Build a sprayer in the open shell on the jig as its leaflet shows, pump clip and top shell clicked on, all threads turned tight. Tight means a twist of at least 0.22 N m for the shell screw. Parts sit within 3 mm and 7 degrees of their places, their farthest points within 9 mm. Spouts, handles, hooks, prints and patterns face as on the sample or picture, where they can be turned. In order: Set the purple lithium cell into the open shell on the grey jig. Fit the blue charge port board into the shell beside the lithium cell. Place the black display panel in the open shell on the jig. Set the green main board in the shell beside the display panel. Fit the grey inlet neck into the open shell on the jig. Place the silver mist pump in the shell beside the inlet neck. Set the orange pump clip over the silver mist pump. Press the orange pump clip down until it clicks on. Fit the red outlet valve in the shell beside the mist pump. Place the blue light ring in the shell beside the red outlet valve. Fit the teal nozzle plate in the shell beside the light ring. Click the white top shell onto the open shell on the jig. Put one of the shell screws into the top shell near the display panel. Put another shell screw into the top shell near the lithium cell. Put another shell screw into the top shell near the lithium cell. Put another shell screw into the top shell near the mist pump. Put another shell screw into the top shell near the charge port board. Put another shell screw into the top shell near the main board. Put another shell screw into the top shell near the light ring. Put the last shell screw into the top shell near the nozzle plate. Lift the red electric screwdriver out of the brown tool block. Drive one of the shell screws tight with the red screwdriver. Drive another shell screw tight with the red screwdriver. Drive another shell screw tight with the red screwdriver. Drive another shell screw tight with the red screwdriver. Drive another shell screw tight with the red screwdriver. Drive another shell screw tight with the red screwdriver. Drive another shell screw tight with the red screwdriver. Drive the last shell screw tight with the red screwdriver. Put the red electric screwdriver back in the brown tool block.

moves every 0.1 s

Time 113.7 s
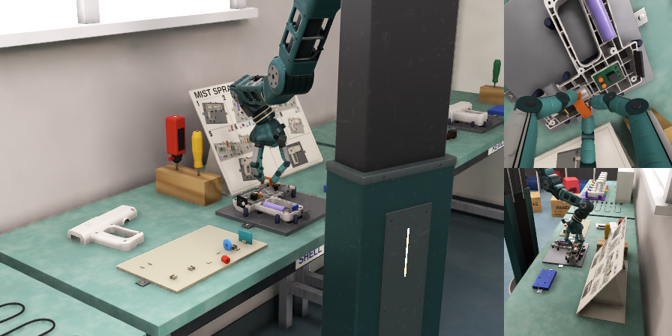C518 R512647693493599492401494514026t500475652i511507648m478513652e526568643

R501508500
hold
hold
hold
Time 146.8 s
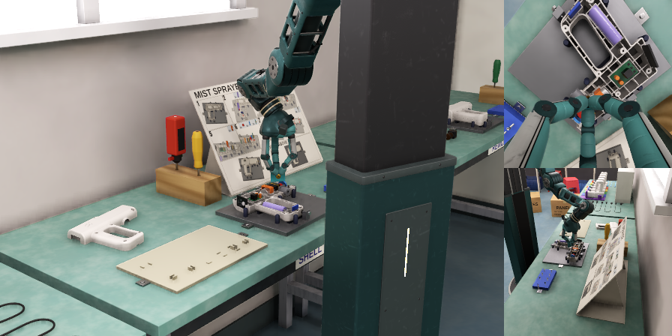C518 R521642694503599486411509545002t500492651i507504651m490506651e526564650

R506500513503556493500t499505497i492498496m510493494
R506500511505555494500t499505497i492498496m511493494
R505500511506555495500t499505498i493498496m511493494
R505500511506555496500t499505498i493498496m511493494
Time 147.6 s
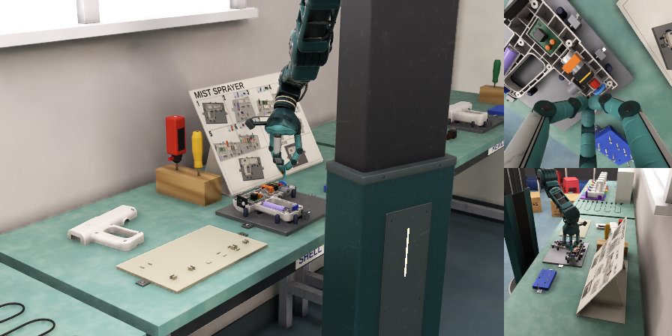C518 R524642704501600495547504588002t500492651i508504651m490506651e537555664

R503501509502556498500t499505497i493498496m510493494
R503501508502556498500t499505497i493499496m510493494
R503502508502556499500t499505498i493499497m510493494
R503502508501557499500t499505498i493499497m510493494
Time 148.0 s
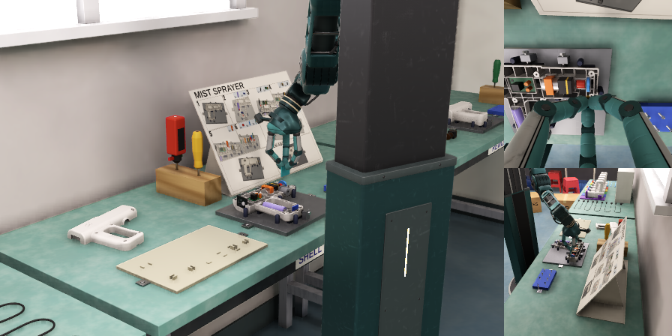C518 R525642708500600497596501528003t500492651i508505651m490506651e543565653

R503502507501557499500t499505498i493499497m510493494
R503503507501557499500t499505498i493499497m510493494
R502505506502556499500t499505498i493499497m510493494
R502505505501555499500i493499497m511493494
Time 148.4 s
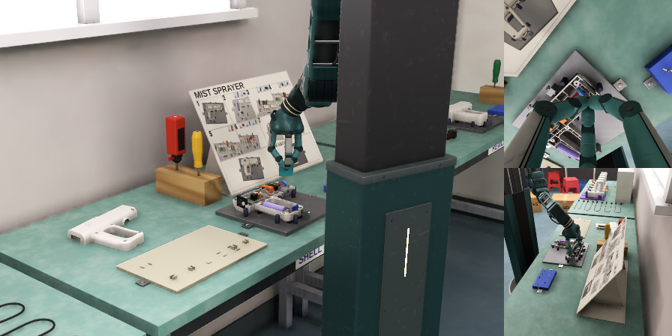C518 R526644711500600498587499451003t500492652i508505651m490506651e544572640

R501506503501552499500t499505497i493499497m511493494
R500506502501548499500t499505497i493499497m511492493
R500507501501540499500t499505497i493499497m511493493
R500508501501524500500t499505498i493499497
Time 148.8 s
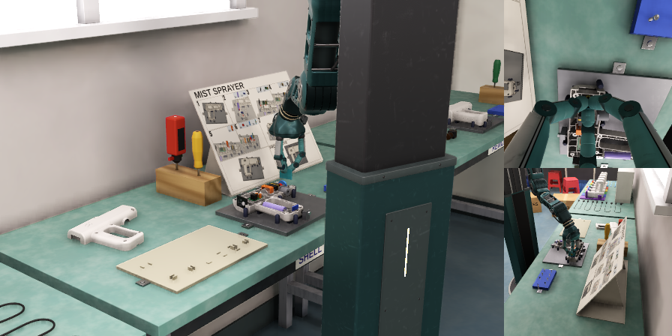C518 R527646712499600499542499409002t500492651i508505651m490506651e542575633

R499508500500510500500t499505498i493499497m510493494
R500506499500503499500t499505498i493499497m510493494
Rt499505497i493499497m510493494
Rt499505497i493499497m511493493
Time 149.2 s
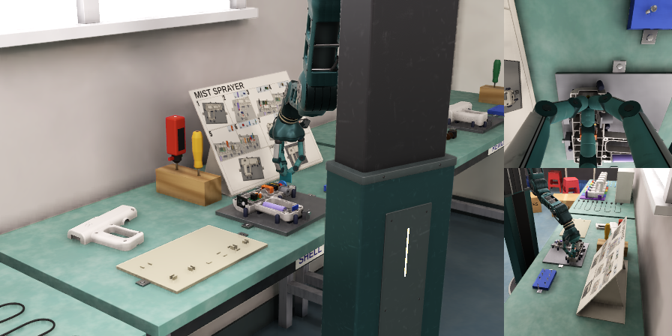C518 R527648712500600499537499407002t500492651i508505651m490506651e541575632

Rt499505497i493499497m511493493
Rt499505497i493500497m510493493
R500502500t499505497i493500497m510493493
R500503500501501500500t499505498i493500497m510493494
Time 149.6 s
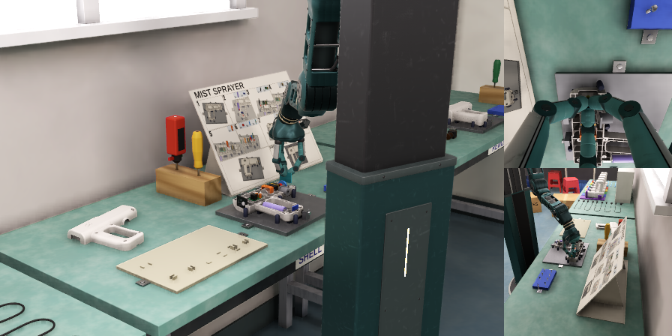C518 R527649712500600499538499407002t500492651i508505651m490506651e541575632

R500503500t499505498i493500497m511493494
R500503500t499505497i493500497m511493493
R500503500t499505497i493500497m511492493
R500503500t499505497i493500497m511492493
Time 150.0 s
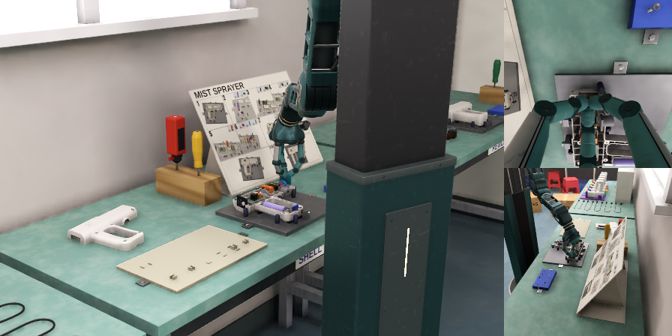C518 R527650712500600500537500407002t500492651i508505651m490506651e541575632

R500503500t499504497i493500497m511493493
R500503500t499504498i493500498m511493494
Rt499505498i493500497m511493493
Rt499505498i493500497m511492493
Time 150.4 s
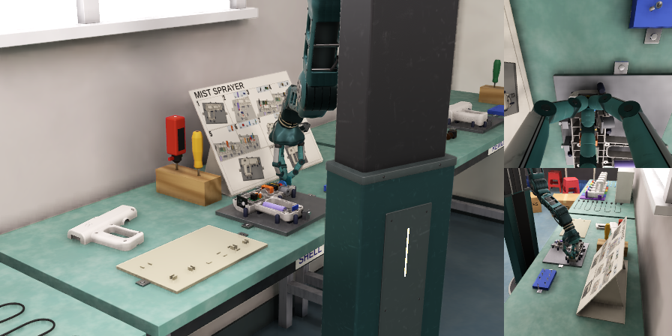C518 R527651712500600500537500407002t500491651i508504651m490506651e541575632

Rt499505498i493500497m511492493
Rt499505497i493500497m511492493
Rt499503499i496500499m507495496
Rt500501500i499500500m502499499
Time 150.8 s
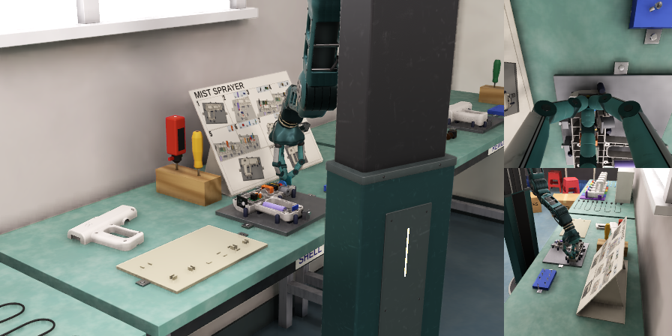C518 R527651712500600500537500407003t500491651i508505651m490506651e541575632

Rt500499500i501500500m499500500
Rt500498500i501501500m499501500
Ri502501499m499501499
Rt500497500i503502500m499501500
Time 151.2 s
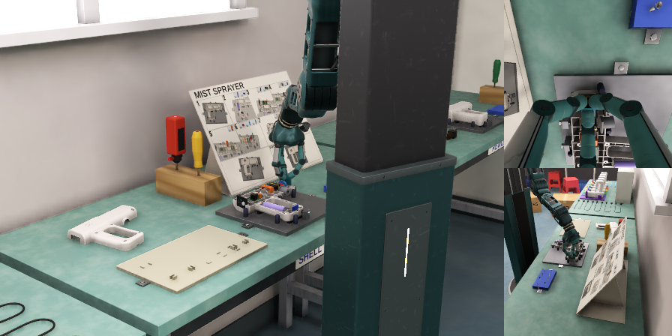C518 R527651712500600500537500407007t500489652i509505651m488507652e541575632

Rm498501500
Rt500498500
Rt500497500i502501500m499500500
R500497500t500497501i502501501
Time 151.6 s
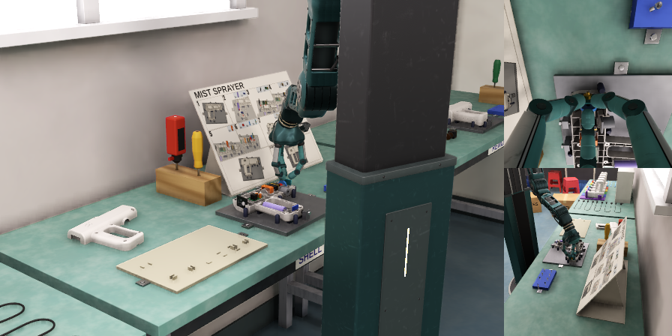C518 R527651712500600500537500407013t500486652i512507651m486508652e541575632

R500494500i502501501m500500501
R500492500
R500492500t500499500
hold
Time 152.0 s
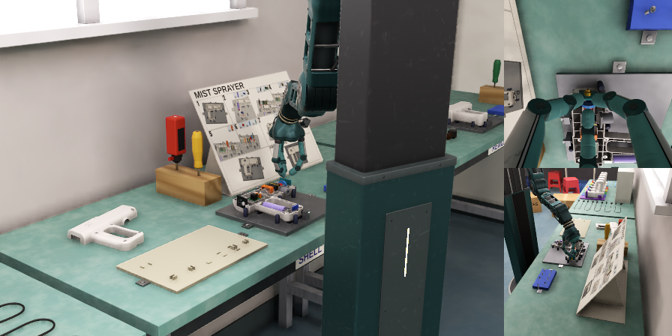C518 R527647712500600501537500407015t500484652i513508652m486508653e541575632

hold
hold
R501498490499500500500
R502497479
R505496464499500500500
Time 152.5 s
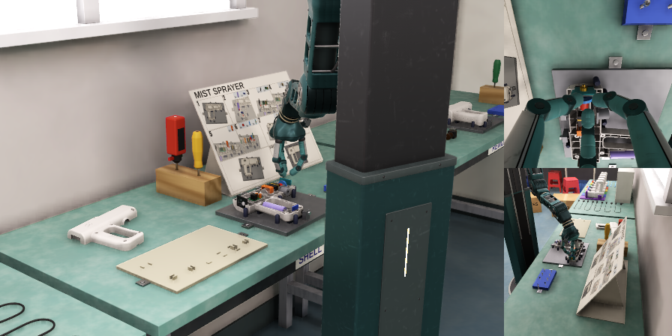C518 R527647708500600500537500407015t500484652i513508652m486508653e542577628

R507494454498500500500
R508493447497500500500
R507492445496500499500
R508493444496500499500
